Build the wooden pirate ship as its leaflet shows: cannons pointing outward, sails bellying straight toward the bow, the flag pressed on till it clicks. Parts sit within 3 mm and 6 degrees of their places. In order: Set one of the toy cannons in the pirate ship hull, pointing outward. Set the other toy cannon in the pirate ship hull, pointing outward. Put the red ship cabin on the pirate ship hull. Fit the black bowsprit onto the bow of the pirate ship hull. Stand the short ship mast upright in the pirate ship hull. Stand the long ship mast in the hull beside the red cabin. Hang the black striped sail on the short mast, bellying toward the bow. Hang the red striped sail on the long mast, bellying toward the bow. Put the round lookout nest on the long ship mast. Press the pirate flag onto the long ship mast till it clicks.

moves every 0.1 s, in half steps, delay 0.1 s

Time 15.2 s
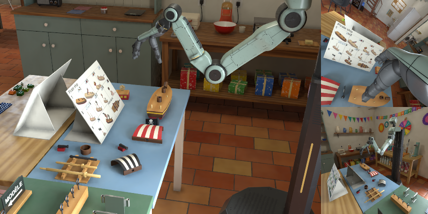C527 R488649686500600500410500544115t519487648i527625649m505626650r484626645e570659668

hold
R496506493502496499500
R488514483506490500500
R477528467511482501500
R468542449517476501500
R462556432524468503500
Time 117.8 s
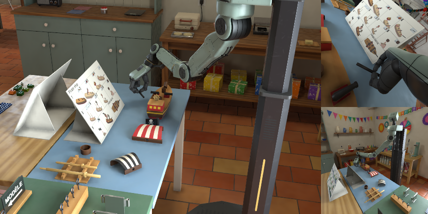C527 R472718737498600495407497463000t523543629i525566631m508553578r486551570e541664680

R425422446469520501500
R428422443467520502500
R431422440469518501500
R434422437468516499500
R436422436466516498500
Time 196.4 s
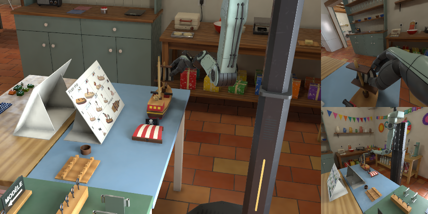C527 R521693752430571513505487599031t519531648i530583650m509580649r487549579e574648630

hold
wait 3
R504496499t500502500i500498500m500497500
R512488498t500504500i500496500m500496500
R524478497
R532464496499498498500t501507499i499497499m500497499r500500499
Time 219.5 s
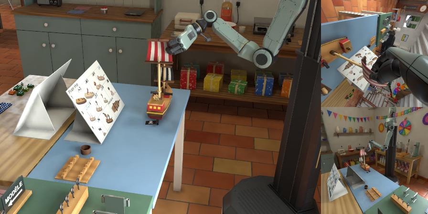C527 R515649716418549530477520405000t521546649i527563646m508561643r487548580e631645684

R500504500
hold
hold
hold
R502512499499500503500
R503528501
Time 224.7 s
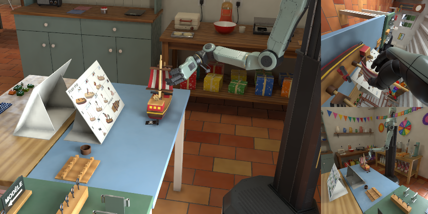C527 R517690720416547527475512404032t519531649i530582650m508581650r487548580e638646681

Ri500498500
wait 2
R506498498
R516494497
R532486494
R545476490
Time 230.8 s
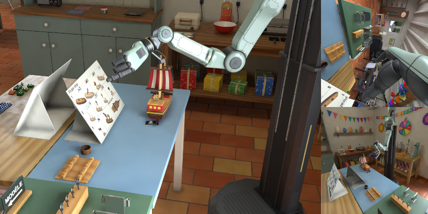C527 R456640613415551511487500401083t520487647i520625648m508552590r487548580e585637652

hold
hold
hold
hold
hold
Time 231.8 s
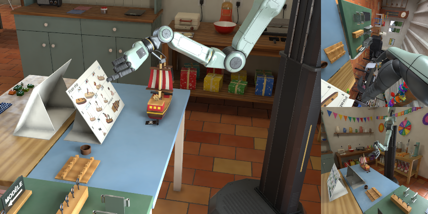C527 R456640613415551511487500401083t520487647i520625648m508552590r487548580e585637652

hold
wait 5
R500504500
R500512500e500512500
R500520500e500522500
R500526500e500528500
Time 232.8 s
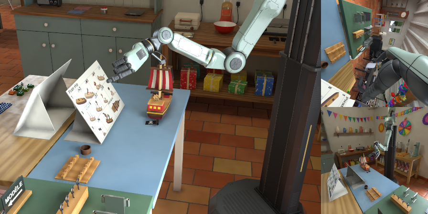C527 R457642613415551511487500401083t520487647i520625648m508552590r487548580e585638652

R500532500e500534500
R500540500e500540500
R500546500e502542499
R500550500e503542501
R500548500e503542501
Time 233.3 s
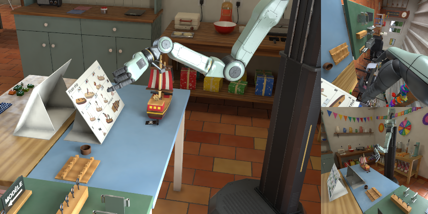C527 R456653613415551511487500401083t520487647i520625648m508552590r487548580e585648652

R500540500e500540500
R500536500e500540500
R500538500e500540500
R500542500e500540500
R500540500e500540500
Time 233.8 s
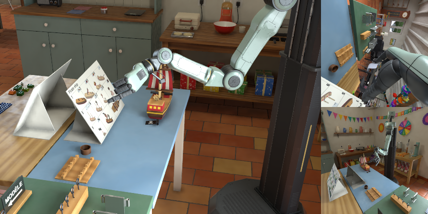C527 R456664613415551511487500401083t520487647i520625648m508552590r487548580e586659652

R500540500e500540500
R500538500e500540500
R500538500e500540500
R500540500e500540500
R500540500e500540500
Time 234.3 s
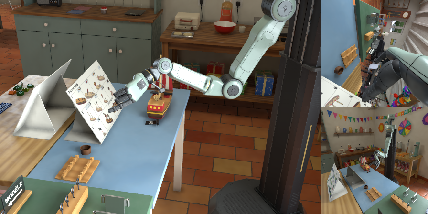C527 R456676613415551511487500401083t520487647i520625648m508552590r487548580e586670652

R500538500e500540500
R500536500e500540500
R500540500e500540500
R500540500e500540500
R500542500e502540499
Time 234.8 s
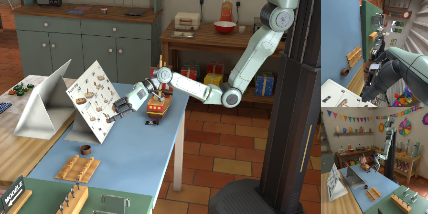C527 R456687613415551511487500401083t520487647i520625648m508552590r487548580e586682652

R500540500e500540500
R502540499e500540500
R502536499e500540500
R500538500e500540500
R500540500e500540500
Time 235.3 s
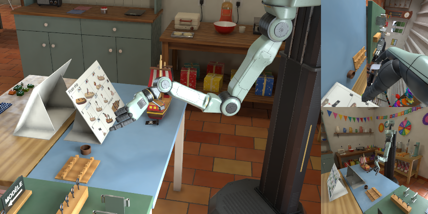C527 R457698613415551511487500401083t520487647i520625648m508552590r487548580e586693652

R500540500e500540500
R500540500e500540500
R500540500e500540500
R500540500e500540500
R500538500e500540500
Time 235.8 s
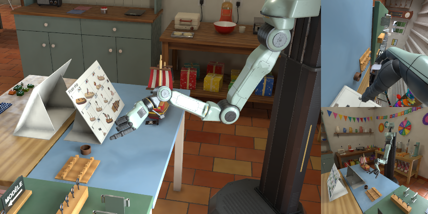C527 R457709613415551511487500401083t520487647i520625648m508552590r487548580e586704652

R500536500e498540501
R500532500e497540499
R500526500e496536499
R500518500e498522501
R500510500e500510500
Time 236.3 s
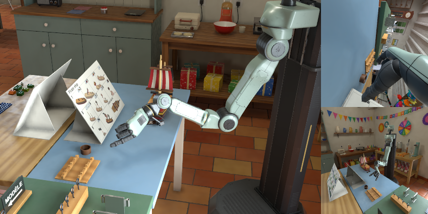C527 R456718613415551511487500401083t520487647i520625648m508552590r487548580e585715652

hold
hold
hold
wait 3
R487502498t500507501i500491502
R470504492t500511501i500488502
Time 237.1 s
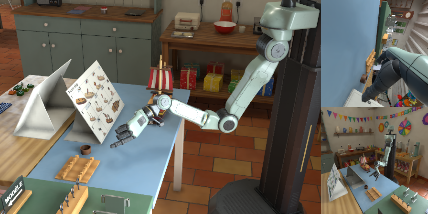C527 R456718613415551511487500401083t520487647i520625648m508552590r487548580e585716652

R450506488t500513501i500486501
R436510484t500511500i500489500
R430514484t500510500i500490500
R433520487t500510500i500495500
R448522493t500506500i500495500
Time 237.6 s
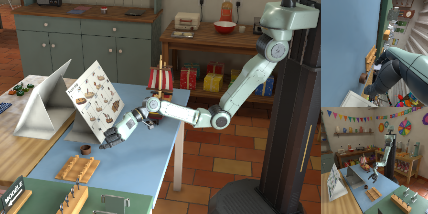C527 R442721609415551511487500401056t520504649i520606650m508552590r487548580e574709649

R464522499t500505500i500496500
R477518501t500503500i500495500m500500499
R488514502t500514499i501486499m500500497r500500497
Rt500501500i500498500m500500499r500501500
R500502500499500498500t500497500i500504500m500500501r500500501
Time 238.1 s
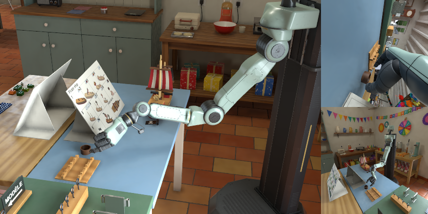C527 R433726608415551511487500401040t520515649i520596650m508552589r487548579e566703648

Ri499508500
R500500500500500500500
hold
hold
R490506501
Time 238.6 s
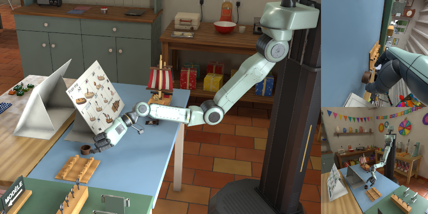C527 R433726608415552511487500401045t520512649i519600650m508552590r487548580e566703648

R480510504
R474512504
R474514504
R476514505
R480510504
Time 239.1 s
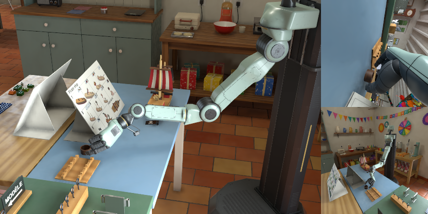C527 R427730609415552511487500401045t520512649i519600650m508552590r487548580e562699648

R484510503
R485508500
R488508502
R490504501
R494504500
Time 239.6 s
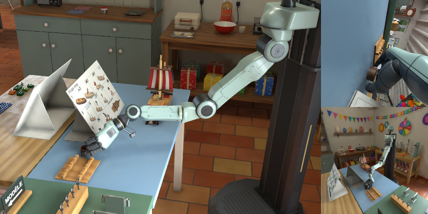C527 R422732610415552511487500401045t520512649i519600650m508552590r487548580e557695648

hold
hold
R500500500
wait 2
Rt500504500i500498500
Rt500507500i500494500
hold
Rt500505500i500495500
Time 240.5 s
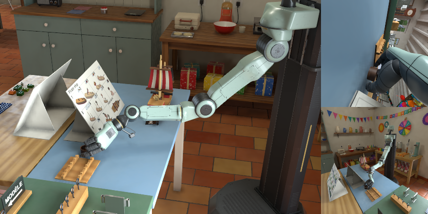C527 R422733610415552511487500401041t520515649i519598650m508552590r487548580e556694648

Rt500504500i500495500
Ri500495500
Rt500503500i500496500
Rt500503500i500496500
Rt500504500i500496500
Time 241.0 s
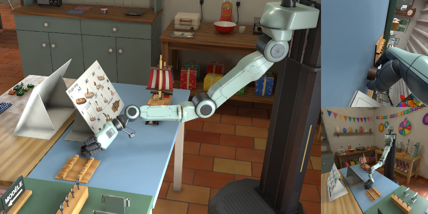C527 R422733610415552511487500401031t520522649i519590650m508552590r487548580e556694648

Rt500504500i500496500
Rt500504500i500496500
Rt500503500i500497500r500500499
Rt501508499i501491499m500500497r500500497
Rt501514497i502486497m500499496r500500496
Rt501514497i502486497m500500496r500500496
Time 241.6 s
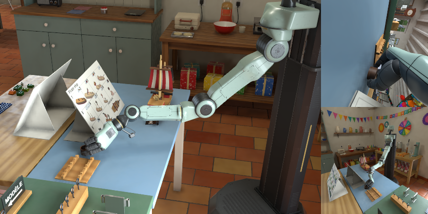C527 R422733610415552511487500401025t520525649i520586650m508552588r487548578e556694648

Rt501516497i502484497m500500496r500500497
Rm500500496r500500497
Rm500500496r500500497
Rm500500496r500501497
Rm500500496r500501497
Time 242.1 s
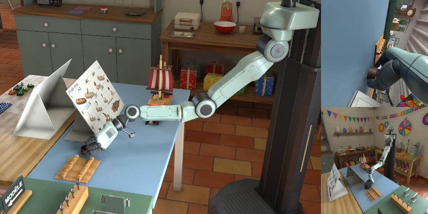C527 R422733610415552511487500401024t520526649i520586650m508552581r487549572e556694648

R500492500
R500482500m500501497r500501497
R500466500
R501450502
R507426510503500501500m500501499r500502499
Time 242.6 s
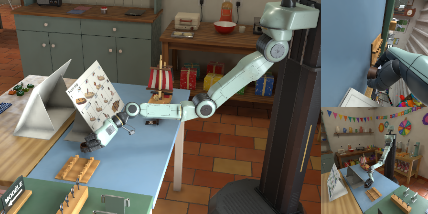C527 R422727610415552511487500401024t520526649i520586650m508553577r487550568e556694648

R517408522506500500500
R531406539511504501500
R541416552513506500500
R547422563515510500500
R545422572516516499500
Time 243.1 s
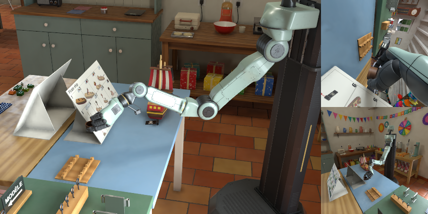C527 R430704620415550517485508402025t520526649i520586650m508554576r487552567e560698650

R543422579519520500500
R539426584519524500500
R537428585516526499500
R535428586515530500500
R537430587513532500500
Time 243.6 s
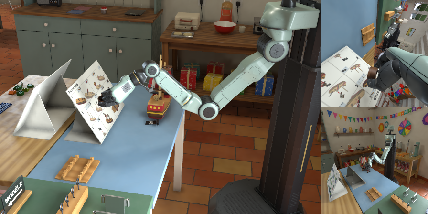C527 R441682643420544541465523409025t520526649i520586650m508554576r487552567e561700653

R539430586511532501500
R543430585511534503500
R545430586509536503500
R551434583505538503500
R554436582503540503500
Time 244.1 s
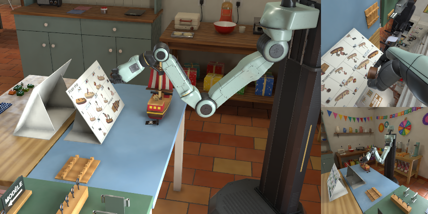C527 R453663668436538567439528426025t520526649i520586650m508554576r487552567e558697655

R560438580503540503500
R566440578499540504500
R574446576495542506500
R579450572494546506500
R583458571490548509500
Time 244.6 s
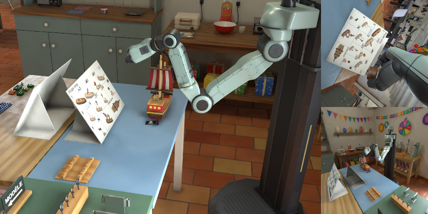C527 R473647690463537585415523453025t520526649i520586650m508554576r487552567e554693657

R586464570486550510500
R583472566485552513500
R578482564484554515500
R562498558484550515500
R546510553486544515500
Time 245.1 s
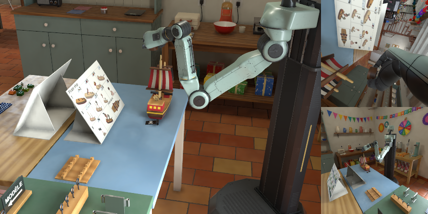C527 R496641708499548588400507494025t520526649i520586650m508554576r487552567e551689661

R532522542490536514500
R523532528493526511500
R514534517497516505500
R506526506501508502500
R502516499
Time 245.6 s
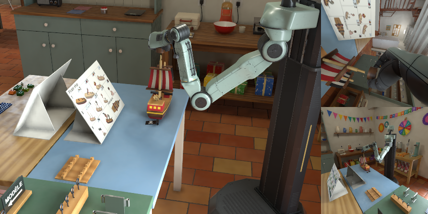C527 R504648717515556582402498519025t520526649i520586650m508554576r487552567e554693665

R499506498500500500500
R500500500
hold
hold
R500512500498500501500
R501522502
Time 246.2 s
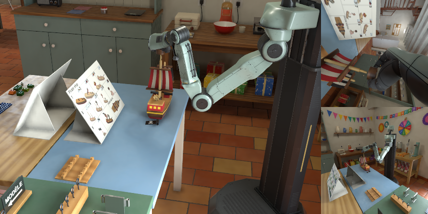C527 R504650717515556582402498520025t520526649i520586650m508554576r487552567e556694665

R501526502
R500526500
R499522498
R499516498
R500510500
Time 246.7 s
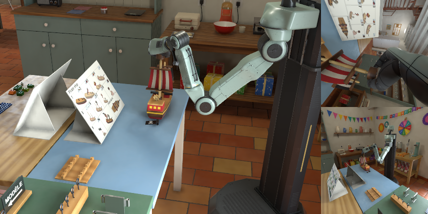C527 R504656717515556581402498520025t520526649i520586650m508554576r487552567e560699665

R502508499
hold
hold
hold
R500506500498500501500
R501512497496500501500
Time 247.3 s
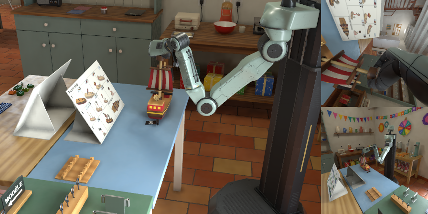C527 R504658717515556581402498520025t520526649i520586650m508554576r487552567e561700664

R501514497
R501512497
R500510500t500515497
R500506500
hold
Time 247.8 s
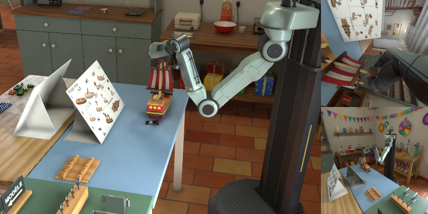C527 R505661716515558580402498520025t519526649i520586650m508554576r487552567e564702664

hold
hold
R499512498503500501500
R497524499504502501500
R499530498
R499528498
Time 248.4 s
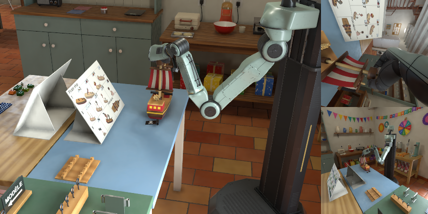C527 R504665716515556581402497521025t519526649i520586650m508554576r487552567e566704664

R500522500
R500518500
R500512500
R500508500
hold
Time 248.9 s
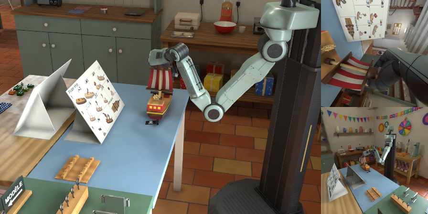C527 R504670716515556581402497521025t519526649i520586650m508554576r487552567e570707663

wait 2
Rt501508499i501492499
Rt501500500i500499500
Rt500499500i500501500
hold
Rt500499500i500501500
hold
Rt500495500i500505500m500500501r500500501
Rt500492500i500508500m500499506r500498505
Rt501490500i500510500m500498509r500499506
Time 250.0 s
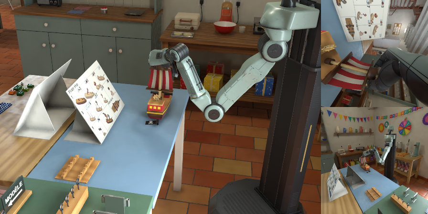C527 R504670716515556581402497521030t518523649i519589650m508554576r487552568e571708663

Rt501492500i500507500m500498509r500499506
Rm500500507r500499506
Rr500498505
Rm500501503r500498504
hold
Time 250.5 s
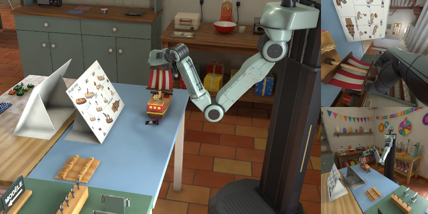C527 R504670716515556581402497521045t519512649i519600650m508552588r487549577e571708663

hold
hold
R500496494t500504500i500497500
R498492486t500508500i500494500
R494482473t500510500i500491500
R492478461t500511500i500490500
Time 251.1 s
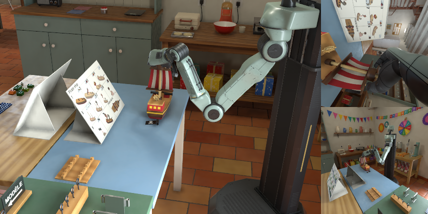C527 R504669714515556581402497521038t519517649i519595650m508553589r487548579e570707662

R486496441498498501500t500510500i501489500
R480526427496498499500t500509500i500494500
R478558423494500500500t500502500i500495500
R481582426494500500500t500503500
R489596430493498498500t501502499i501493499m500500499
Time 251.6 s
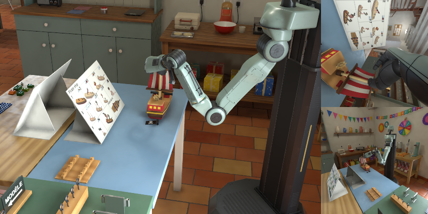C527 R499676696515559579402497520020t519529649i520584650m508553589r487548579e570707654

R496600434493498498500t500501500i500499500m499500500
R502600439494498500500t500501500
R505600442494498500500m500500501
R509594453
R510584465496500499500
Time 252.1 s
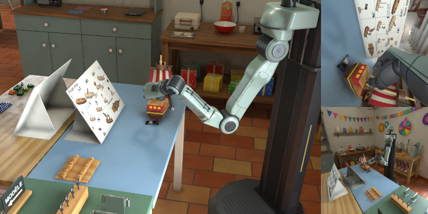C527 R499703678515563577402500519017t520531649i520582650m508553590r487548579e585716649

R510570478
R509556489
R507540496
R504524501
R501512502
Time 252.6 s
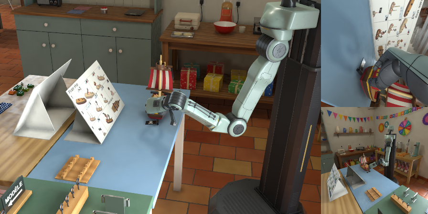C527 R502719674515564576402500519017t520531649i520582650m508553590r487548579e595720649

hold
hold
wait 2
R501510504498500501500
R501522510
R502528512
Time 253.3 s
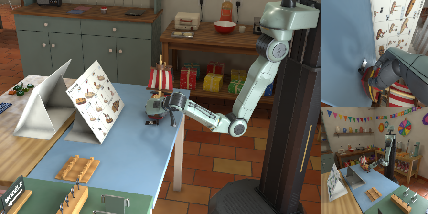C527 R502721675515564575402500519017t520531649i520582650m508553590r487548579e596721650

R501528510
R500526508
R502524508
R501520504
R501514502
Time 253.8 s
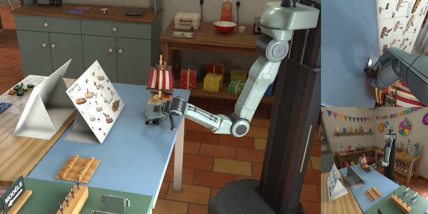C527 R502728677515564575402500519017t520531649i520582650m508553590r487548579e600722652

R500510500
R502506499
R508502500
R516500497
R524500495
